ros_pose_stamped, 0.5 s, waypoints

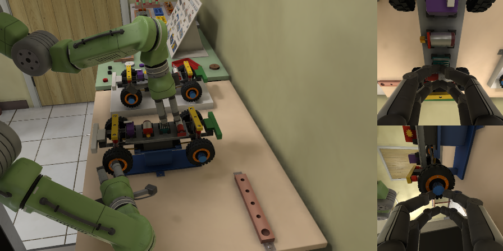R 325 -46 90, -25 95 -19, 5 -18 -98, 12, tips 17 -15 145, 18 13 145, -18 6 143, -18 -6 142. L 506 71 165, 18 1 -98, 1 100 1, 0, tips 18 3 145, 18 -6 145, -18 -5 145, -18 4 146. Base. Camera 431 -669 670, 14 80 -58, 99 -17 0
right_pose: {position: {x: 0.3253, y: -0.0461, z: 0.0898}, orientation: {x: -0.763, y: -0.102, z: 0.080, w: 0.633}}
right_gripper: {position: 0.0123}
right_thumb: {thumb_x: 0.0165, thumb_y: -0.0155, thumb_z: 0.1455}
right_index: {index_x: 0.0184, index_y: 0.0128, index_z: 0.1450}
right_middle: {middle_x: -0.0184, middle_y: 0.0061, middle_z: 0.1426}
right_ring: {ring_x: -0.0184, ring_y: -0.0058, ring_z: 0.1423}
left_pose: {position: {x: 0.5059, y: 0.0709, z: 0.1648}, orientation: {x: 0.006, y: 0.996, z: 0.007, w: 0.089}}
left_gripper: {position: 0.0000}
left_thumb: {thumb_x: 0.0176, thumb_y: 0.0032, thumb_z: 0.1450}
left_index: {index_x: 0.0184, index_y: -0.0056, index_z: 0.1450}
left_middle: {middle_x: -0.0184, middle_y: -0.0047, middle_z: 0.1453}
left_ring: {ring_x: -0.0184, ring_y: 0.0043, ring_z: 0.1456}
base: {forward: 0.0000, left: 0.0000, turn_left: 0.000}

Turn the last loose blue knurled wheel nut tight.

right_pose: {position: {x: 0.3321, y: -0.0454, z: 0.0915}, orientation: {x: -0.769, y: -0.071, z: 0.104, w: 0.627}}
right_gripper: {position: 0.0007}
right_thumb: {thumb_x: 0.0175, thumb_y: -0.0095, thumb_z: 0.1435}
right_index: {index_x: 0.0179, index_y: 0.0069, index_z: 0.1429}
right_middle: {middle_x: -0.0184, middle_y: 0.0026, middle_z: 0.1411}
right_ring: {ring_x: -0.0184, ring_y: -0.0023, ring_z: 0.1408}
left_pose: {position: {x: 0.5048, y: 0.0723, z: 0.1536}, orientation: {x: 0.004, y: 0.996, z: 0.008, w: 0.087}}
left_thumb: {thumb_x: 0.0182, thumb_y: -0.0266, thumb_z: 0.1247}
left_index: {index_x: 0.0184, index_y: 0.0360, index_z: 0.1127}
left_middle: {middle_x: -0.0184, middle_y: 0.0354, middle_z: 0.1129}
left_ring: {ring_x: -0.0184, ring_y: -0.0358, ring_z: 0.1131}
base: {forward: 0.0007, left: 0.0004, turn_left: 0.000}
